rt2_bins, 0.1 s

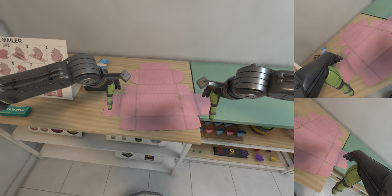R 464 -187 150, -6 1 -100, 100 1 -6, 96, tips 15 -12 123, 21 106 124, 4 106 125, -13 107 122, -28 104 102. L 463 189 152, -6 -1 -100, -100 0 6, 96, tips 15 12 123, 21 -106 124, 4 -106 125, -13 -107 122, -28 -104 102. Base. Head 7 48. Camera 101 9 569, 66 8 -75, 12 -99 0

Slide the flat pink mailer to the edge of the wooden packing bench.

0 141 128 120 128 128 130 0 128 128 128 128 128 128 128 128 128 128 128 128 128 128 128 138 130 120 128 128 129 0 128 128 128 128 128 128 128 128 128 128 128 128 128 128 128 128 128 128 128 128
